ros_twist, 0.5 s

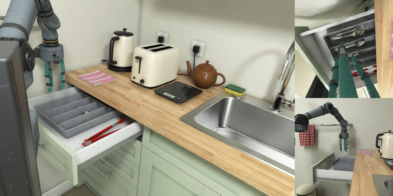R 654 -117 925, 1 0 -100, 83 -55 1, 55. Base. Camera -445 -182 1407, 84 -31 -44, -31 -95 9

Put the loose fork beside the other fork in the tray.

twist: {linear: {x: -0.137, y: -0.011, z: 0.091}, angular: {x: 0.00, y: -0.01, z: 0.00}}
gripper: {position: 0.076}
cmd_vel: {linear: {x: 0.000, y: 0.000}, angular: {z: 0.000}}
